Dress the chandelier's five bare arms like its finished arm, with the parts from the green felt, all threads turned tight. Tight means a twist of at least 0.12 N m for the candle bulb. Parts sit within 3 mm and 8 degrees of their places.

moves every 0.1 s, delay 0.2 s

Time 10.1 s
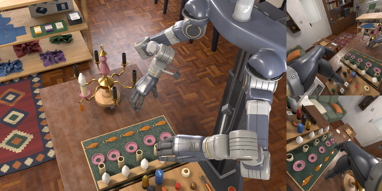C546 R502751480501600500426501433096t515488623i521606624m504606625r487607622l472604602e502738563 L526698383488591540599516494096t515512623i521394624m504394625r487393622l472396602e593720383

hold
hold
hold
hold
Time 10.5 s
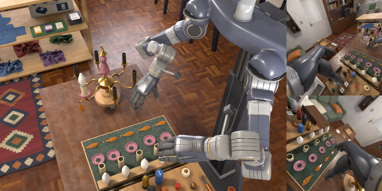C546 R503751480500600500426500433096t515488623i521606624m504606625r487607622l472604602e501738564 L527698382487591540598517495096t515512623i521394624m504394625r487393622l472396602e592720383

hold
hold
hold
hold
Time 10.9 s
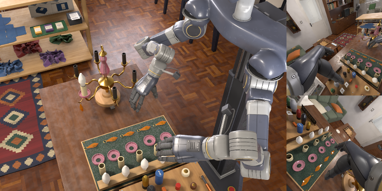C546 R502751480500600500426500433096t515488623i521606624m504606625r487607622l472604602e501738564 L526698383487591540599516494096t515512623i521394624m504394625r487393622l472396602e592720383

hold
Ri501500500r500492501l500499501
Ri502500500m501500500r500462496l502480507
Rm502500500r502438471l505448498
Ri502500500m502500500r502448450l507438471
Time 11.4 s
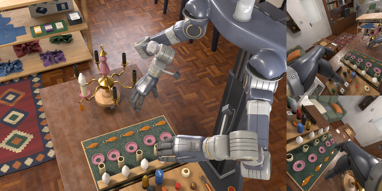C546 R502751480500600500426500433096t515488623i522605624m504606625r487600622l472603603e501738564 L526698382487591540599516495096t515512623i521394624m504394625r487393622l472396602e592720383

Rr503476452l505461452
Rl502488464
Rl500501484
Rr500500498
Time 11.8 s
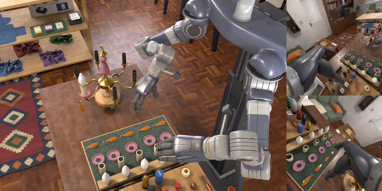C546 R502751480500600500426500433096t515488623i524605624m506606625r490540571l479538569e501738564 L526698382487591540599516495096t515512623i521394624m504394625r487393622l472396602e592720383

R501502500t500508501i500489501m500492500l500500497
R502508498t500512501i500485501m500488500
R503518495t500513501i500487500m500488500
R504529491t500505500i500496500m500495500
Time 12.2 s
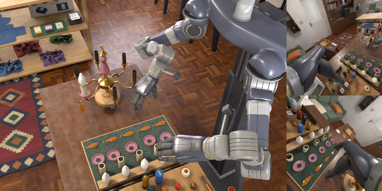C546 R502752480500600500426500433092t515493624i524598626m506602625r490540567l478539560e501738563 L526698382487591540599516495096t515512623i521394624m504394625r487393622l472396602e592720383

R504538487t500505500i500498500m500495500e513513501
R505543485499501500500t500504500i500498500m500498500r500500499e513513500
R506546485499502500500t500513501i499493500m500494500r500500498l501501498e514513498
R506547485t500504500i500498500m500498500r500500499l501501500e513512496
